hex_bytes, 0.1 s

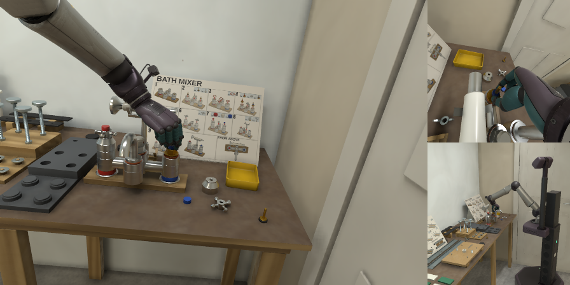R -84 279 659, 17 95 26, 89 -4 -45, 6, tips 16 32 124, 15 62 125, 7 44 69, -10 40 61, -21 39 55. Base. Camera 407, 4 36 93, 99 -12 0

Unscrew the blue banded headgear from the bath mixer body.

8078088028AD81D605FFF8008008008008008008008017F38008008007FF80D7F4800800800
